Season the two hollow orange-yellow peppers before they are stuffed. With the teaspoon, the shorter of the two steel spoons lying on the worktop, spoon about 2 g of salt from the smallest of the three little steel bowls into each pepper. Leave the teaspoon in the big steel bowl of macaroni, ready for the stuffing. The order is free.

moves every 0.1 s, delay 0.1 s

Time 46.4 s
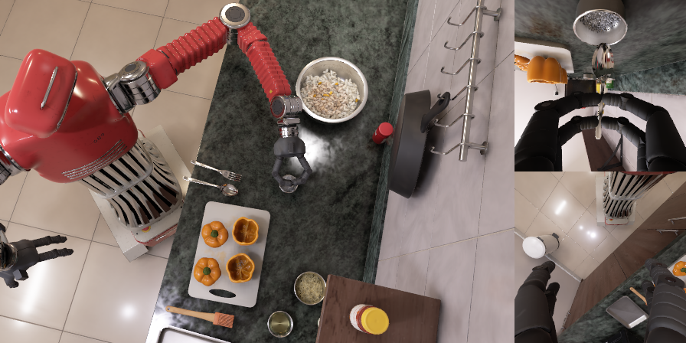C575 R367778264500600500584500554126t518426647i518574647m482574647r482426647e291750256 L528822323509530405600500509000t518510630i518493630m482491630r482509630e483807450

L500513502493500500500m500504498
L500511501496500500500
L499508501
L500507501
L500506501
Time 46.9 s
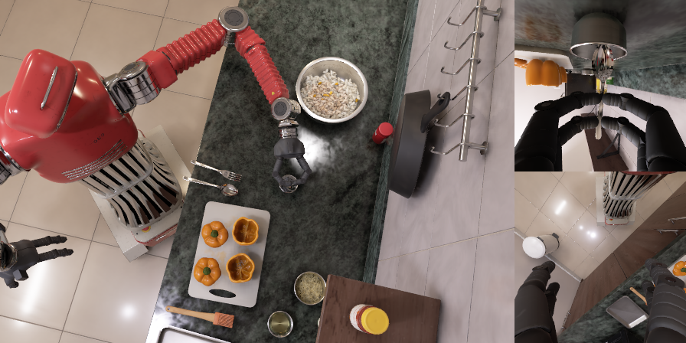C575 R366778264500600500584500554126t518426647i518574647m482574647r482426647e291750256 L529828324509523403600501509000t518510630i518493630m482491630r482509630e481812451

L500504501e500497501
hold
hold
hold
hold
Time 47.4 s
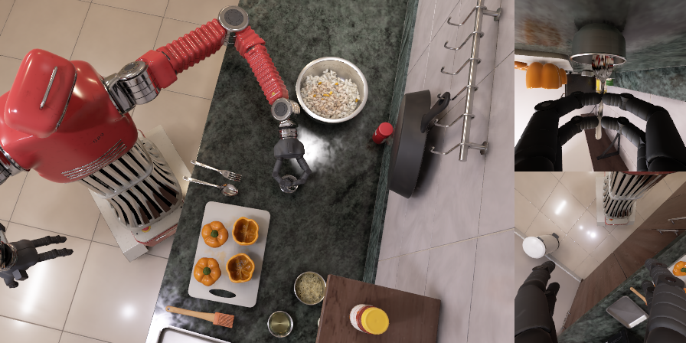C575 R366778264500600500584500554126t518426647i518574647m482574647r482426647e291750256 L529829324509523403600501509000t518509630i518493630m482491630r482509630e481811451

L499499501
L499499502500501501500r500495498
L499498504500502501500
L499498506500502500500
L499498508500502500500
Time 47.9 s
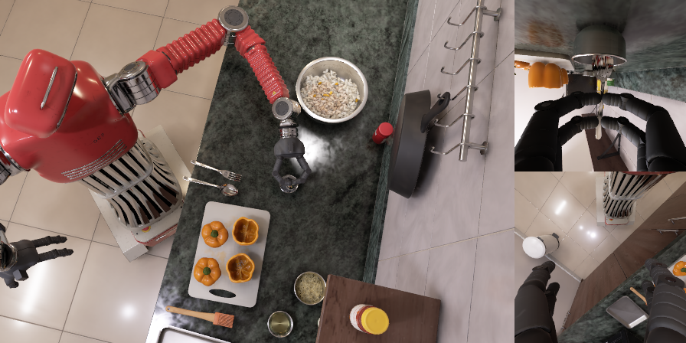C575 R367779264500600500584500554126t518426647i518574647m482574647r482426647e291750256 L528829325507524403600502507000t518510630i518494630m482491630r482509630e481812452

L500498508500503500500
L500498507500503500500
L500499507500503500500r500495497
L499499506501502500500i500502499
L499499505503502500500
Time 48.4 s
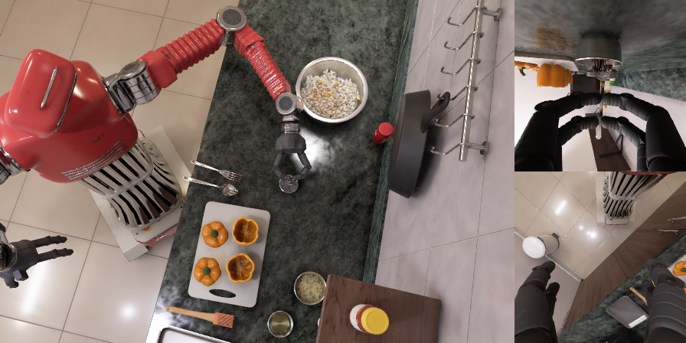C575 R367778264500600500584500554126t518426647i518574647m482574647r482426647e291750256 L528829328502524403600502503000t518510630i518494630m482491630r482509630e479813453

L498499501507503499500
L499499497510503499500
L498500494511503499500
L498500494511503499500
L497500496512503498500
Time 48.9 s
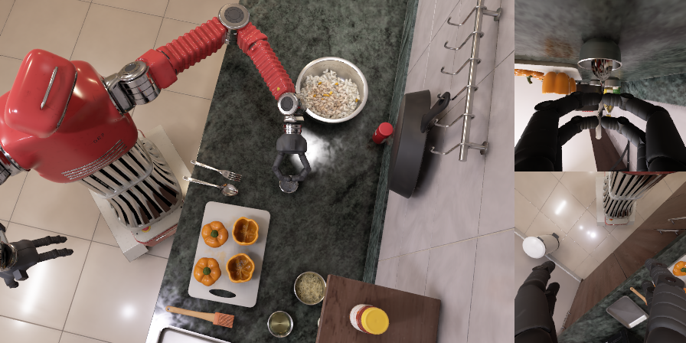C575 R367778264500600500584500554126t518426647i518574647m482574647r482426647e291750256 L527830327498539408600500498000t518510630i518493630m482491630r482509630e483806450

L497501496512502498500
L497501495512502498500
L498501494511502499500
L499502493511501498500
L499502493511500498500
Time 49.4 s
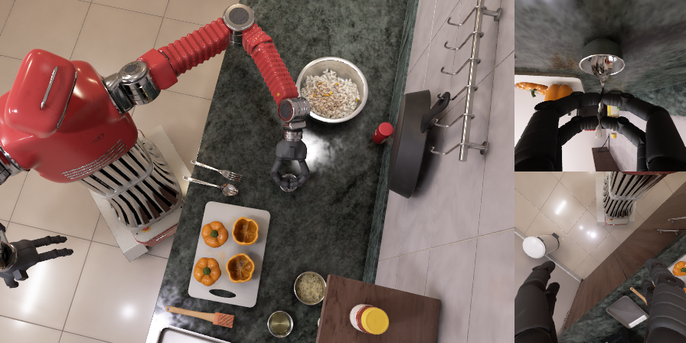C575 R367778264500600500584500554126t518426647i518574647m482574647r482426647e291750256 L526832325496557418600498494000t518509630i518493630m482491630r482509630e488800444

L498502493512500498500
L498502494512500498500
L498503494512500498500
L498503494512500498500
L499503493511500498500
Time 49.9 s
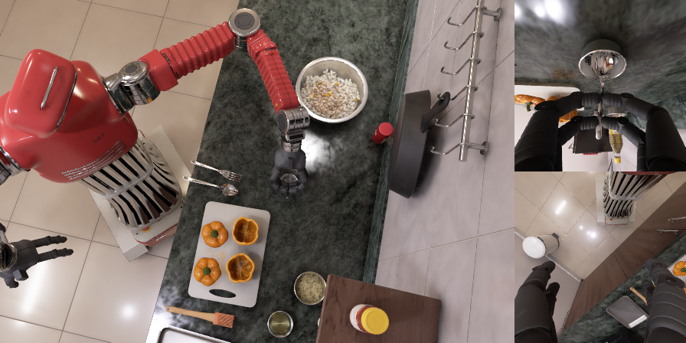C575 R367778264500600500584500554126t518426647i518574647m482574647r482426647e291750256 L526834321498573432600496494000t518510630i518493630m482491630r482509630e493795436

L499503493511500498500
L498504494511499498500
L498504495511499499500
L499504495512500499500
L499504495512500498500
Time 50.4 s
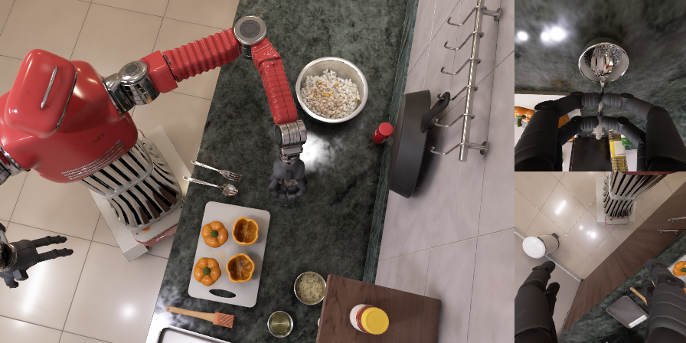C575 R367778264500600500584500554126t518426647i518574647m482574647r482426647e291750256 L525837319501585448600495493000t518510630i518493630m482491630r482509630e498791427

L498504494512500498500
L499504495512500498500e506486476
L499504495513500498500
L499504495515500497500m500504497
L498505495517500497500
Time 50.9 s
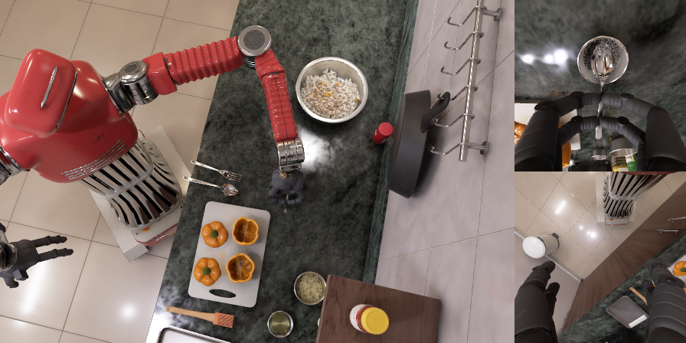C575 R367778264500600500584500554126t518426647i518574647m482574647r482426647e291750256 L525841316504595469599493492000t518510630i518493630m482491630r482509630e501784414

L499505495518500497500
L499504495518500497500m500503499
L499504496519499497500t500498499i500504498m500503499r500496499
L500504497520498498500
L501503498520496498500m500503499r500497499
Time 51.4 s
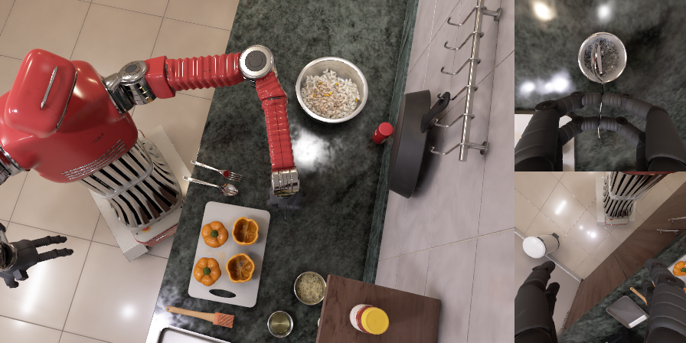C575 R367779264500600500584500554126t518426647i518574647m482574647r482426647e291750256 L525844315508600502599492491000t518509630i518494630m482492629r482507630e502778394

L503501500521494498500
L503500502522492498500
L503498504520493498500
L502497504516494498500e492496468
L501497504509496499500
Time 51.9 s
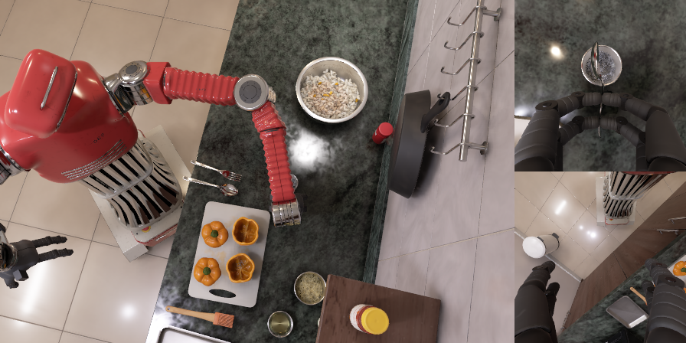C575 R367779264500600500584500554126t518426647i518574647m482574647r482426647e291750256 L527844317508593537600491499000t518508630i518494630m482493629r482507630e499775373

Lr500496498
hold
hold
L501495501498501499500
L503490501496501498500
L508484503493501496500
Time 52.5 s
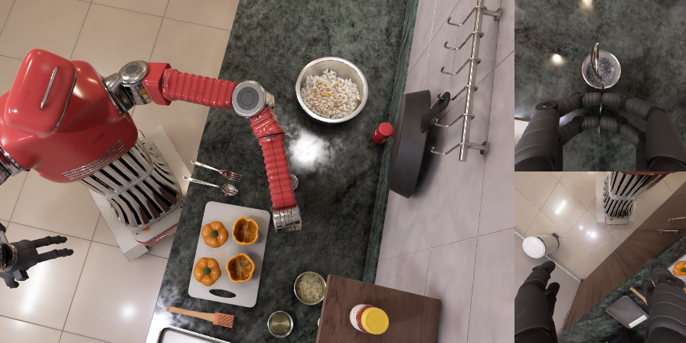C575 R367779264500600500584500554126t518426647i518574647m482574647r482426647e291750256 L527843317509592539600490500000t518508630i518494630m482493629r482507630e499774373

L514482506490502495500
L523483509486503493500
L532489511484503492500
L538496513483503492500
L541502513483503492500
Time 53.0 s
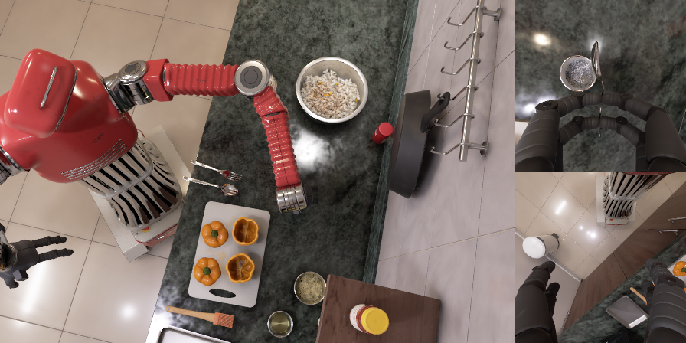C575 R367778264500600500584500554126t518426647i518574647m482574647r482426647e291750256 L539837320521596517598479500000t518508630i518494630m482493629r482507630e502774390

L538509512486502493500
L532514510489502494500
L522516506493501496500
L513515504496501497500
L507513503
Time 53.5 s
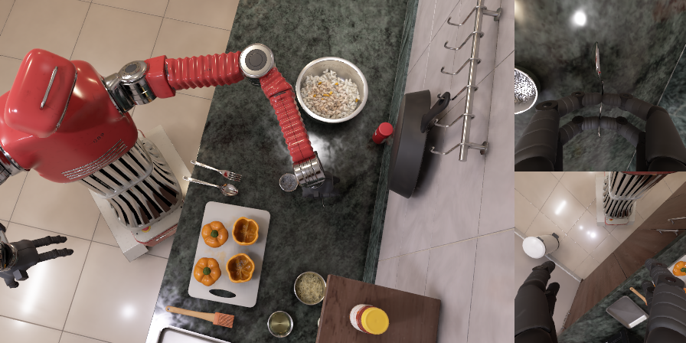C575 R367778264500600500584500554126t518426647i518574647m482574647r482426647e291750256 L555843324530595497595470501000t518508630i518494630m482493629r482507630e503780400

L503510502e500501500
L501506501r500496497
L499502500
hold
hold
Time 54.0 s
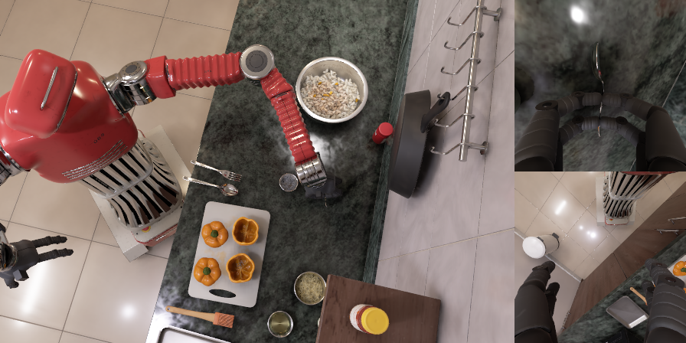C575 R367778264500600500584500554126t518426647i518574647m482574647r482426647e291750256 L557847325531595497595469501000t518508629i518494630m482492630r482507630e503781400

hold
hold
hold
L500499501t500499500i500502499m500502499r500498499
Lt500500501i500501500m500501500r500499500
Lt500501500i500499500m500499500r500501500
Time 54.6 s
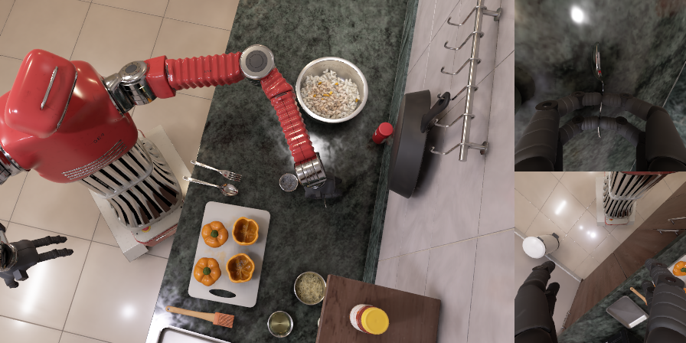C575 R367779264500600500584500554126t518426647i518574647m482574647r482426647e291750256 L557847325531595497595469501000t518508630i518494630m482492630r482507630e503781400

Li500498500r500502500
Lt500505500i500492500m500495500r500506500
Lt500508501i500490501m500491501r500509501
Lt500508501i500490501m500491501r500509501
Li500494500
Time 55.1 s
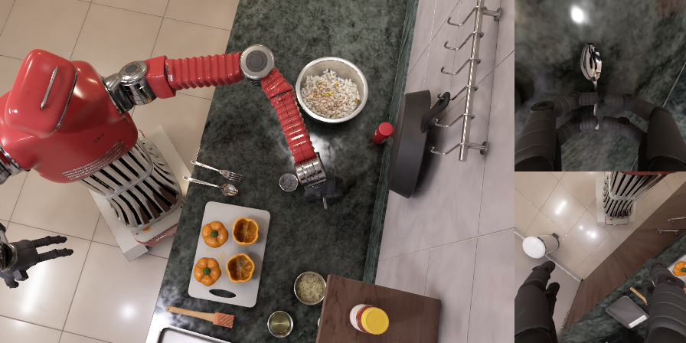C575 R367779264500600500584500554126t518426647i518574647m482574647r482426647e291750256 L557847325531595497595469501012t518515630i518487631m482486630r482513630e503781400

hold
hold
Li500499500
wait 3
L500497500502499503500
L500495500504498506500
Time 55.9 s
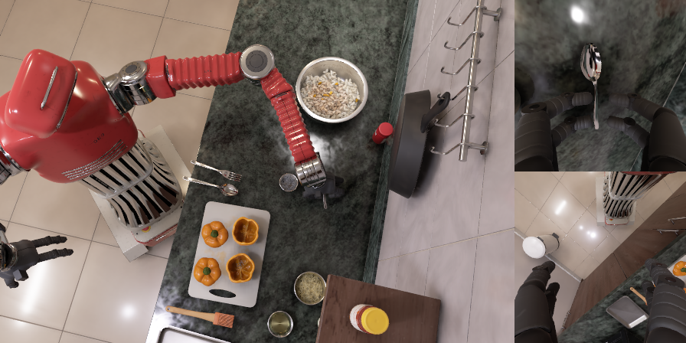C575 R367778264500600500584500554126t518426647i518574647m482574647r482426647e291750256 L557847325531595497595469501020t518518631i518482630m482482631r482518631e503780399

L500495499506496510500
L500496499508495514500
L499499499509494516500
L498500498509495515500
L498501498508496512500
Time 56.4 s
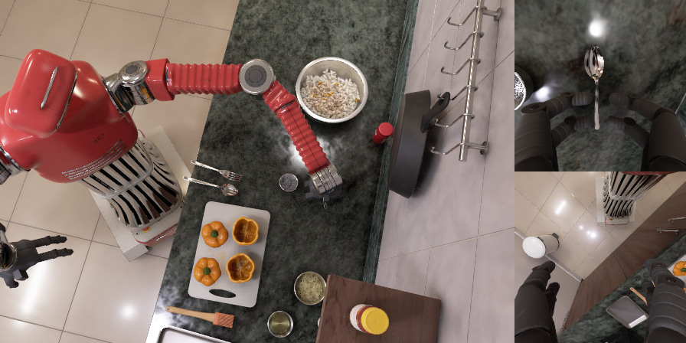C575 R367779264500600500584500554126t518426647i518574647m482574647r482426647e291750256 L556846324509599511599490507020t518518631i518482630m482482631r482518631e502780382

L499500499505497508500
L499500500503498504500
hold
L499498501500500500500
hold
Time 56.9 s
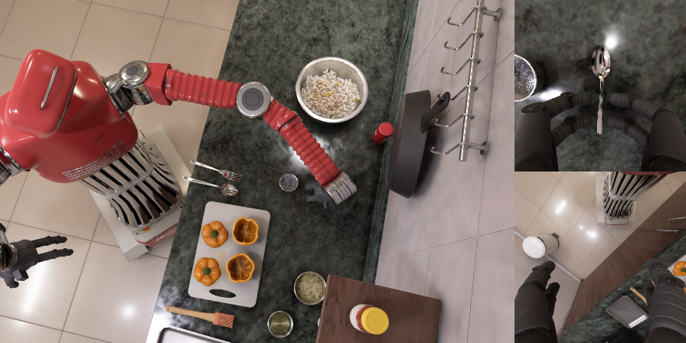C575 R367779264500600500584500554126t518426647i518574647m482574647r482426647e291750256 L555847324498598518600500510020t518518631i518482630m482482631r482518631e501782374

hold
L499500500500497500500
L498502501500495500500
L498506501500495500500
L499508502
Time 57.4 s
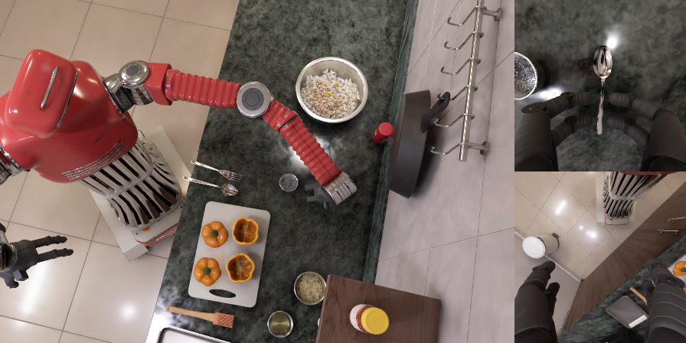C575 R367779264500600500584500554126t518426647i518574647m482574647r482426647e291750256 L555848324497598517599500514020t518518631i518482630m482482631r482518631e501783374

L499508501
L499506501
hold
hold
hold
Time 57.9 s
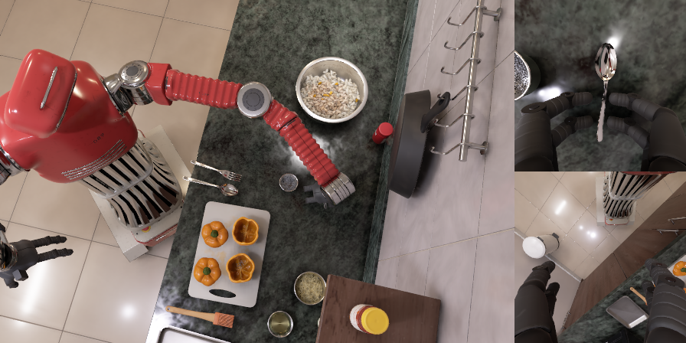C575 R366778264500600500584500554126t518426647i518574647m482574647r482426647e291750256 L555851324497599517599500516020t518518631i518482630m482483630r482518630e501784375

L500500501500500500500t500496500i500503500m500503501r500497501
L500499501t500494500i500505500m500504501r500496501
Lm500504501r500496501
Lt500496500i500505500m500505500r500495500
Lt500497500i500505500m500505500r500495500
Lt500497500i500505500m500505500r500495500
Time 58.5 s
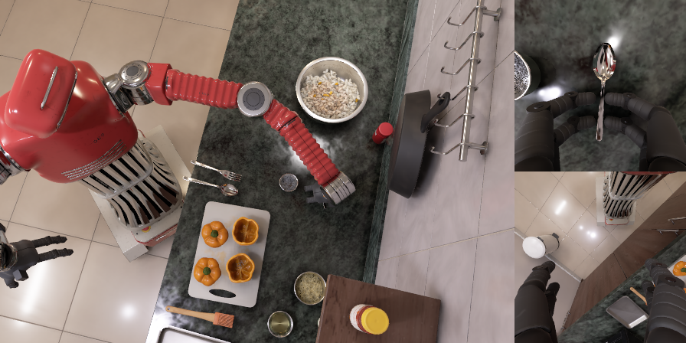C575 R366779264500600500584500554126t518426647i518574647m482574647r482426647e291750256 L555851324497599517599500516008t518512631i518488631m482488630r482512630e501784375

Lt500497500i500505500m500505500r500496500
Lt500496500i500505500m500499500r500501500
L500499500t500500499i500501500m500501500r500499500
L500496501t500499498i500503498m500504498r500496498
L500491501t500498498i500504497m500506497r500494497
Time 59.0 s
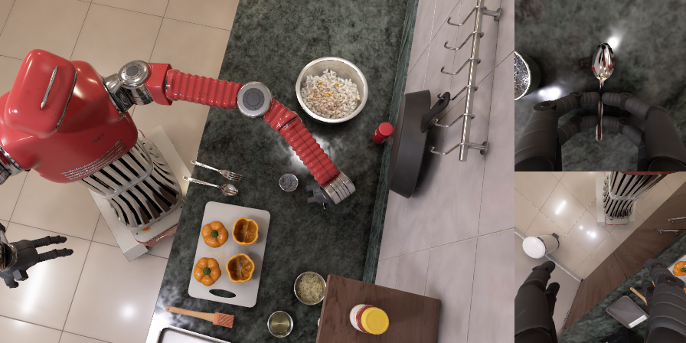C575 R367779264500600500584500554126t518426647i518574647m482574647r482426647e291750256 L555851324497599517599500516002t518510631i518492631m482490631r482510631e501784375

L500485501i500504497
L499480500r500495498
L499476500
L499475500m500505498
L499482501
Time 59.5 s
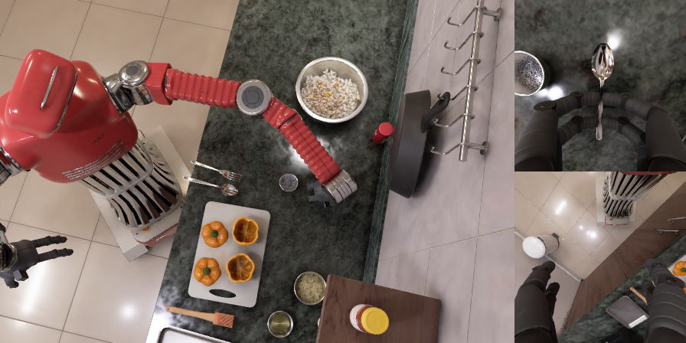C575 R367778264500600500584500554126t518426647i518574647m482574647r482426647e291750256 L555842324497599517599500516001t518509630i518493630m482491630r482509631e501780375

hold
hold
hold
hold
L496497501497500499500
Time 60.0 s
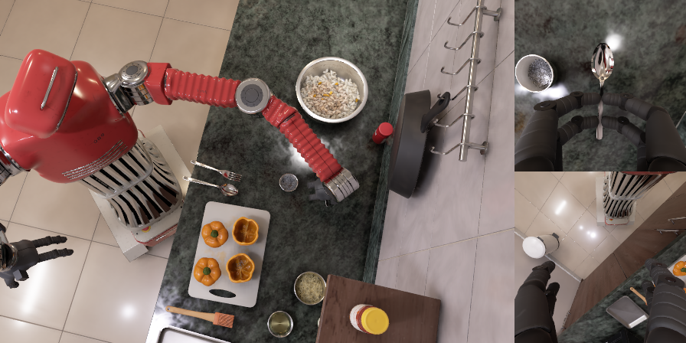C575 R367779264500600500584500554126t518426647i518574647m482574647r482426647e291750256 L555839324497599517599500516001t518509630i518493630m482491630r482509631e501779375

L490495502494500498500
L481491503490500498500
L474488504486501497500e504492553
L468486504483501496500e501498562
L464486505481501496500e498507565
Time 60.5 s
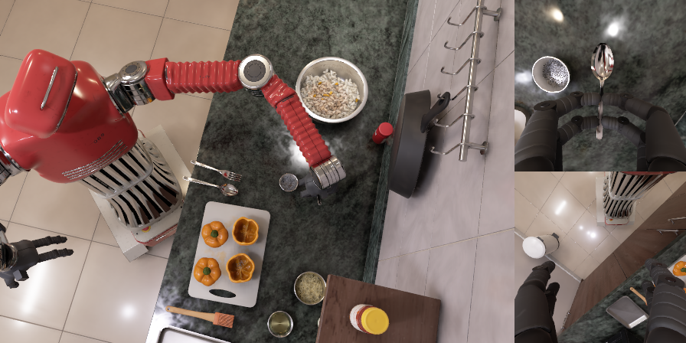C575 R367778264500600500584500554126t518426647i518574647m482574647r482426647e291750256 L545836325503600498599497515000t518509630i518493630m482491630r482509631e502777397

L464486506480501497500
L464486506481501497500
L469488506484501497500
L477491504488501498500
L487494503493501499500
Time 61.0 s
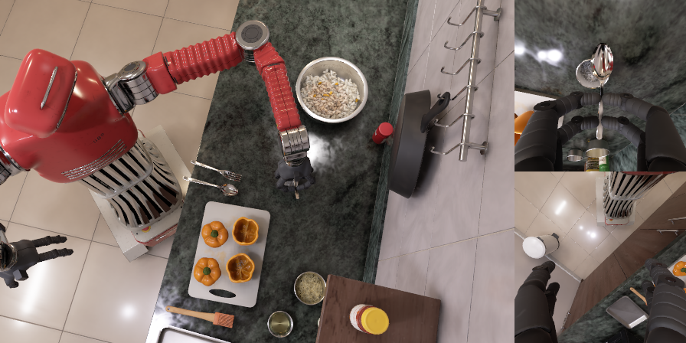C575 R366778264500600500584500554126t518426647i518574647m482574647r482426647e291750256 L529830326509595469599495514000t518509630i518493630m482491630r482510631e499785422

Li500504498m500504498r500494496
L498498501499500501500
hold
hold
hold
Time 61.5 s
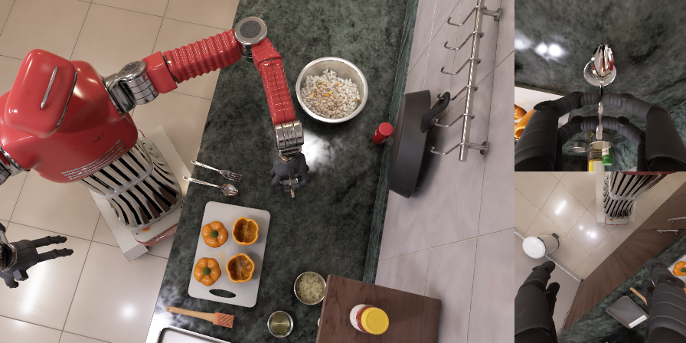C575 R367778264500600500584500554126t518426647i518574647m482574647r482426647e291750256 L527829326509594466599496514000t518509630i518493630m482491630r482509631e498786424

L500496500494500499500
L501493498487501499500
L501489498479501499500
L500487498473501499500
L500487499470501498500
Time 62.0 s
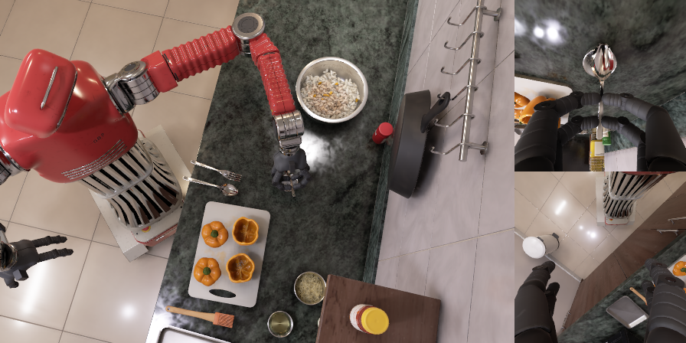C575 R367778264500600500584500554126t518426647i518574647m482574647r482426647e291750256 L528826324510581443599498514000t518509630i518493630m482491630r482509631e494793434

L500489501470501498500
L499491501471501498500e478531531
L499494502471502498500e478529528
L499497502473502498500e480527522
L500503504478501498500
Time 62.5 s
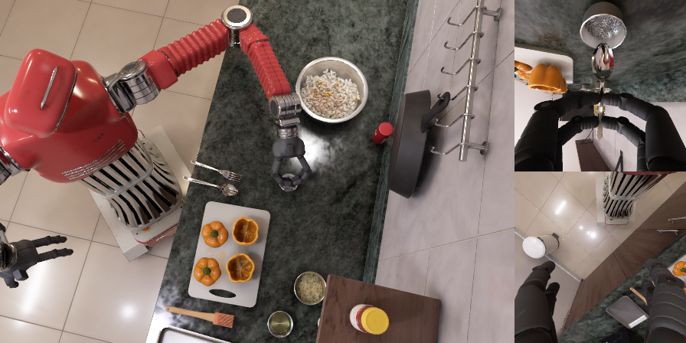C575 R367779264500600500584500554126t518426647i518574647m482574647r482426647e291750256 L528821324510543410599501512000t518509630i518493630m482491630r482509630e484807449

L500508503483500499500
L500512503489500499500
L499512502493500499500
L499511502495500499500
L499509502e497504502
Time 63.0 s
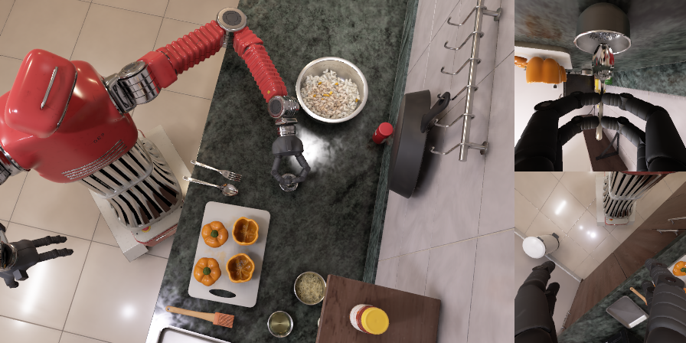C575 R367778264500600500584500554126t518426647i518574647m482574647r482426647e291750256 L528826325511524404599501512000t518509630i518493630m482491630r482509630e479816452

L500507501e500498501
L500505500e501497500
L499504500e501497500
hold
hold
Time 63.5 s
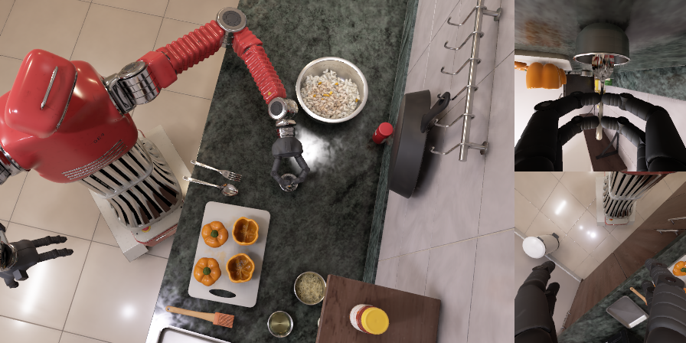C575 R366779264500600500584500554126t518426647i518574647m482574647r482426647e291750256 L528829325511523403599501512000t518509630i518493630m482491630r482509630e479814452

hold
L500501501
hold
L500500501
L499499502501501501500i500503499
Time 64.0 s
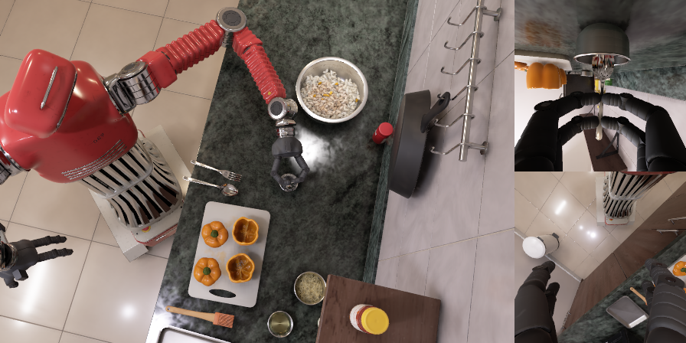C575 R366778264500600500584500554126t518426647i518574647m482574647r482426647e291750256 L528829325511523403599501512000t518509630i518493630m482491630r482509630e479815452

L499499504
L499499506
L499499508
L499499508
L499499508
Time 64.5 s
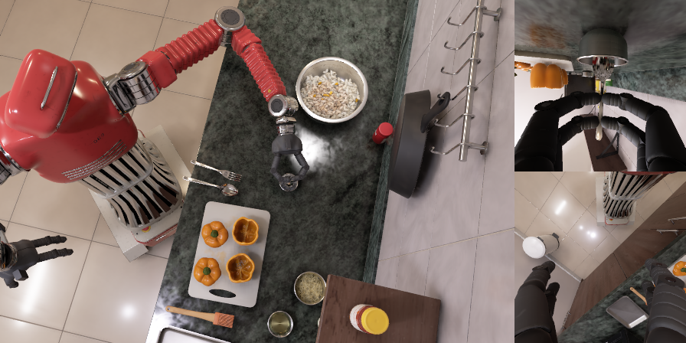C575 R366778264500600500584500554126t518426647i518574647m482574647r482426647e291750256 L527829328510524404599501511000t518509630i518493631m482491630r482509630e477815454

L499499508
L499499507
L499499505502500500500
L500499502505500501500
L500500498509500501500t500497498m500503499
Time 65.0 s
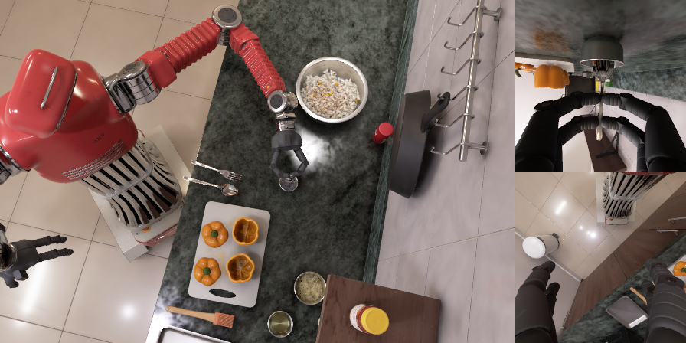C575 R366778264500600500584500554126t518426647i518574647m482574647r482426647e291750256 L527829330510527404599501511000t518509630i518493631m482491630r482509630e476815455

L501500495511500501500
L500500495511500501500
L500501495511500501500
L500501495512500501500
L501502495512500501500
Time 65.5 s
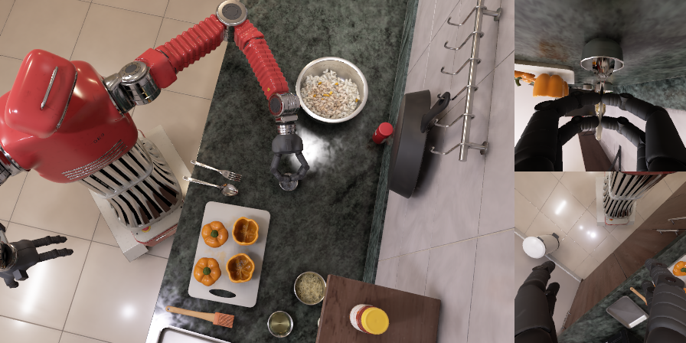C575 R366778264500600500584500554126t518426647i518574647m482574647r482426647e291750256 L527830328509546412599501511000t518509630i518493631m482491630r482509630e482805452

L501502495512500501500
L500502494511500501500
L500503494511500501500
L501503493511500501500
L501503493512499501500
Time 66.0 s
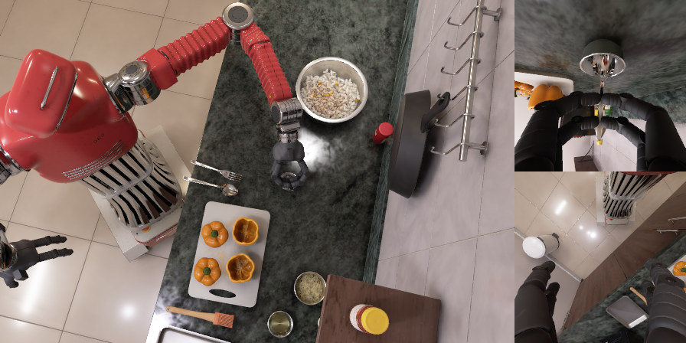C575 R366778264500600500584500554126t518426647i518574647m482574647r482426647e291750256 L528832325508563423599501511000t518509630i518493631m482491631r482509630e488799444

L500503493511500501500
L500503494511500501500
L500503494511500501500
L501504493512500501500
L501504494511500501500
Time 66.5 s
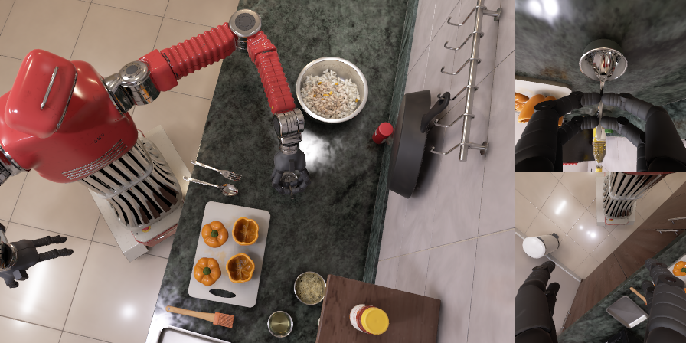C575 R366778264500600500584500554126t518426647i518574647m482574647r482426647e291750256 L528835322507578437599501512000t518509630i518493631m482491631r482509630e494795435

L500504494511500501500
L500504494511500501500
L500504494511500501500
L500504495511500501500e507489478
L500504495511500501500e506487477
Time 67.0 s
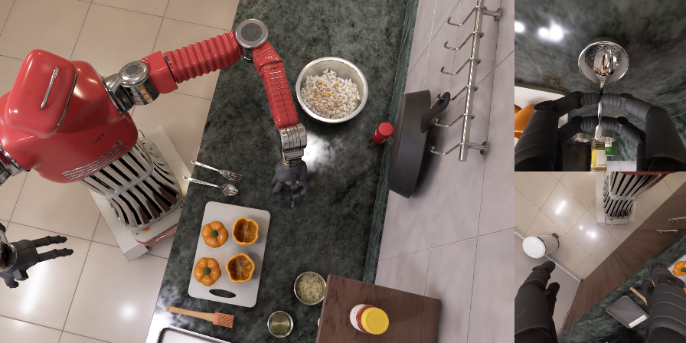C575 R367778264500600500584500554126t518426647i518574647m482574647r482426647e291750256 L528838319505589454599501512000t518508630i518493631m482491631r482508630e499790424

L500504495513500501500t500498499i500504498m500505498r500496498
L500505495514500501500
L501505494516500501500
L501505494517500501500
L500504495518500501500
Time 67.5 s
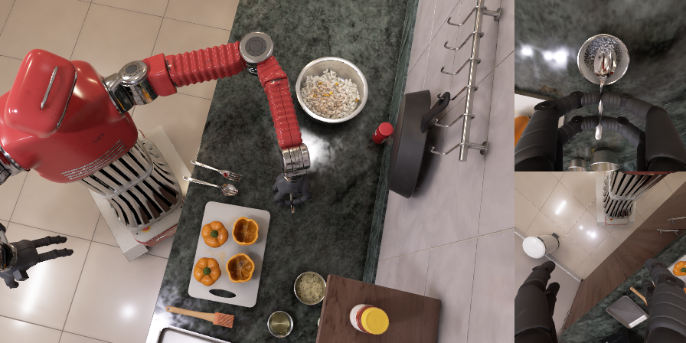C575 R367778264500600500584500554126t518426647i518574647m482574647r482426647e291750256 L529842317502598479599500512000t518508630i518493631m482491631r482508630e502784407

L499504496519500501500
L500504497520500502500
L500504497521500502500
L500503499522500502500
L499501502523500501500e493492451
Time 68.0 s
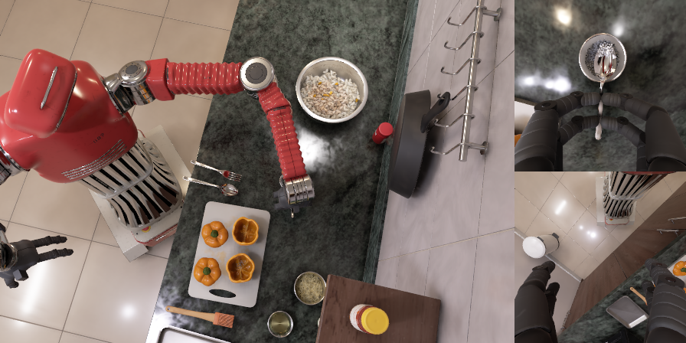C575 R367778264500600500584500554126t518426647i518574647m482574647r482426647e291750256 L529845316498599515599500511000t518508630i518493631m482491631r482508630e502780385

L499499504521500501500
L499497505519500501500i500504497m500505496
L499497504513500501500
hold
hold
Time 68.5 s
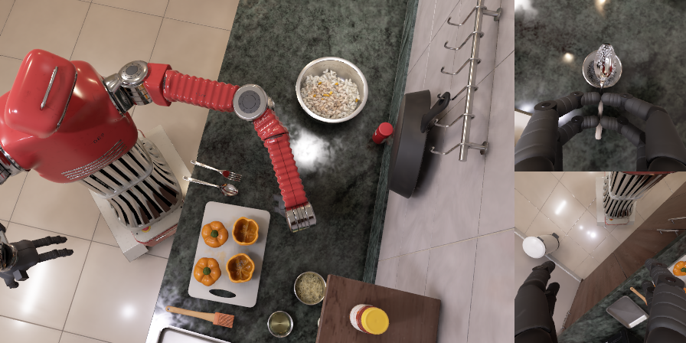C575 R367779264500600500584500554126t518426647i518574647m482574647r482426647e291750256 L528844318496591541599499511000t518508630i518493631m482491631r482508630e499778370

hold
hold
hold
hold
hold
